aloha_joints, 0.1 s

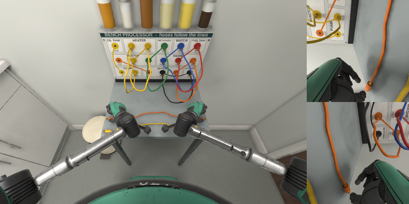R joints 24 37 -62 109 -24 -98 45, 417 -229 36, 5 -71 -70, 100 -1 8, 10, tips 15 29 124, 15 65 125, 7 44 74, -10 40 66, -21 39 60. L joints 16 29 -54 108 -32 -95 37, 417 202 36, 7 70 -71, -100 2 -8, 10, tips 15 -29 125, 15 -65 125, 6 -44 75, -10 -40 66, -22 -39 60. Torso joints 311. Base. Head 0 50. Camera 103 0 578, 59 0 -80, 0 -100 0
[0.272, 0.504, -0.943, 1.892, -0.566, -1.664, 0.638, 0.10, 0.015, -0.029, 0.125, 0.015, -0.065, 0.125, 0.006, -0.044, 0.075, -0.010, -0.040, 0.066, -0.022, -0.039, 0.060, 0.412, 0.639, -1.087, 1.903, -0.414, -1.718, 0.777, 0.10, 0.015, 0.029, 0.124, 0.015, 0.065, 0.125, 0.007, 0.044, 0.074, -0.010, 0.040, 0.066, -0.021, 0.039, 0.060, 0.311, 0.000, 0.000, 0.000, 0.002, 0.873]

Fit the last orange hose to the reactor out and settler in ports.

[0.264, 0.497, -0.949, 1.850, -0.576, -1.633, 0.665, 0.11, 0.015, -0.028, 0.125, 0.015, -0.065, 0.126, 0.006, -0.043, 0.075, -0.010, -0.041, 0.066, -0.021, -0.039, 0.060, 0.401, 0.625, -1.096, 1.862, -0.429, -1.692, 0.801, 0.11, 0.015, 0.029, 0.124, 0.015, 0.065, 0.125, 0.007, 0.044, 0.073, -0.010, 0.040, 0.066, -0.021, 0.039, 0.060, 0.311, 0.000, 0.000, 0.000, 0.002, 0.872]
